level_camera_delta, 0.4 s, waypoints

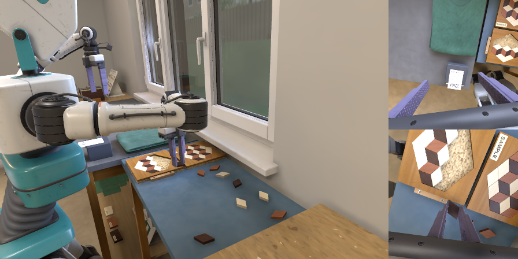R -93 451 918, 0 100 -1, 77 0 63, 28. L -473 189 1204, 0 100 0, 69 0 -72, 128. Base. Camera 505, -2 33 94, 100 6 0

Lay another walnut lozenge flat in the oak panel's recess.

R433501567501479501472 L500500500 B500500500
